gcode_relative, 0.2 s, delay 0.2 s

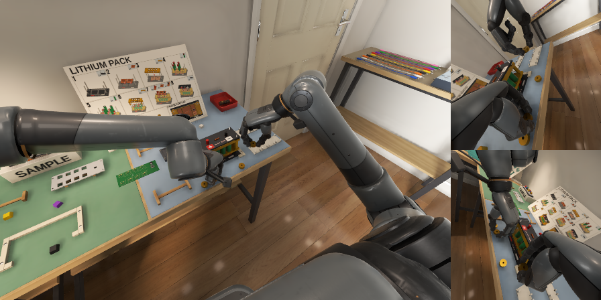R 472 -278 100, 1 1 -100, 64 77 1, 13, tips 17 31 123, 25 61 124, 6 59 124, -14 43 56. L 446 -132 21, 0 1 -100, -76 65 0, 13, tips 17 -32 123, 25 -60 125, 6 -62 125, -13 -40 59. Base. Camera 124 -32 504, 63 -27 -73, -40 -92 0

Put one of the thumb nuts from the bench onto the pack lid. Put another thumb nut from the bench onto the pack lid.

T1 G91 G1 X13.0 Y4.6 Z14.6 A0.1 B0.3 C-4.2 S0.0
T2 G91 G1 X2.9 Y-0.2 Z36.6 A0.0 B0.0 C0.0 S0.1
T2 M100 (index) 0.0 -1.2 0.2
T2 M100 (ring) -0.1 -1.0 -0.2
